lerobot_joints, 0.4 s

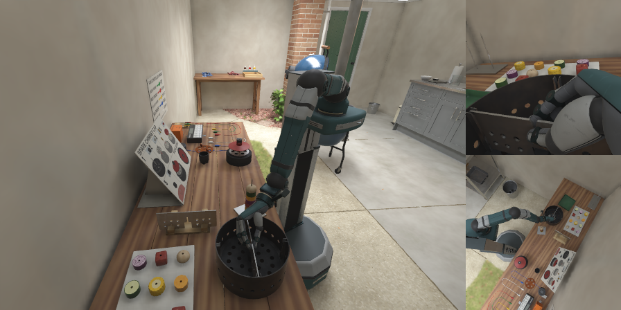R joints 69 71 86 -41 63, 351 -652 932, 71 -36 -60, -41 -91 6, 0, tips 15 39 124, 24 53 125, 6 52 125. Torso joints 796. Base. Camera 699 -927 1488, -75 44 -48, 50 87 2
{"j1.pos": 68.9, "j2.pos": 71.5, "j3.pos": 85.8, "j4.pos": -40.8, "j5.pos": 62.6, "grip.pos": 0, "thumb_x.pos": 15.2, "thumb_y.pos": 39.0, "thumb_z.pos": 124.0, "index_x.pos": 23.9, "index_y.pos": 53.1, "index_z.pos": 125.0, "middle_x.pos": 5.9, "middle_y.pos": 51.8, "middle_z.pos": 125.3, "t1.pos": 796.2, "forward.pos": 0.0, "left.pos": 0.0, "turn_left.pos": 0.0}

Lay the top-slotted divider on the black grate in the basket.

{"j1.pos": 68.9, "j2.pos": 71.6, "j3.pos": 85.6, "j4.pos": -40.7, "j5.pos": 62.6, "grip.pos": 8, "thumb_x.pos": 15.0, "thumb_y.pos": 33.1, "thumb_z.pos": 124.3, "index_x.pos": 24.1, "index_y.pos": 58.8, "index_z.pos": 124.8, "middle_x.pos": 6.1, "middle_y.pos": 57.7, "middle_z.pos": 125.4, "t1.pos": 796.3, "forward.pos": 0.0, "left.pos": 0.0, "turn_left.pos": 0.0}
